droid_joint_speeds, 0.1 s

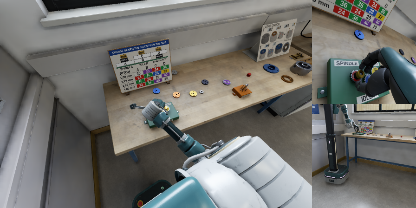R joints 1 18 -13 109 -18 -84 58, 483 -247 938, 5 -6 -100, 73 -68 8, 28, tips 15 25 124, 24 68 125, 6 68 125, -10 40 65, -21 40 59. Torso joints 886. Base. Head -30 54. Camera 115 -40 1597, 51 -29 -81, -50 -87 0

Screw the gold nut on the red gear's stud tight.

[-0.19, 1.03, -0.05, 0.04, 1.69, 1.31, -1.40, 0.71, 0.000, 0.000, 0.000, 0.000, 0.000, 0.000, 0.000, 0.000, 0.000, 0.000, 0.000, 0.000, 0.000, 0.000, 0.000, 0.001, 0.000, 0.000, 0.00, 0.00, 0.00]
